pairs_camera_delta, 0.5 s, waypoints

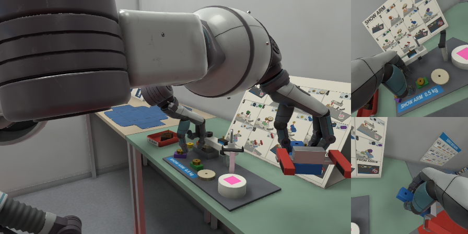R 297 75 655, 3 96 28, 99 2 -16, 29, tips 22 33 153, 29 83 154, 6 83 154. L 62 107 992, 5 96 29, -86 19 -47, 23, tips 22 -28 153, 22 -88 155, 9 -55 93. Base. Camera 458, -2 -96 -28

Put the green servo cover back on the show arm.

R: position x=-1 y=-1 z=+0 rotation rx=-0.2 ry=+0.0 rz=+0.0 grip=-15 thumb thumb_x=+3 thumb_y=+38 thumb_z=-14 index index_x=+0 index_y=-25 index_z=-9 middle middle_x=+1 middle_y=-15 middle_z=-7 | L: position x=-3 y=+22 z=+6 rotation rx=+0.0 ry=-0.1 rz=+0.2 grip=+1 thumb thumb_x=+0 thumb_y=+0 thumb_z=+0 index index_x=+0 index_y=+0 index_z=+0 middle middle_x=+0 middle_y=+0 middle_z=+0 | base forward=+0 left=+0 turn_left=+0.0
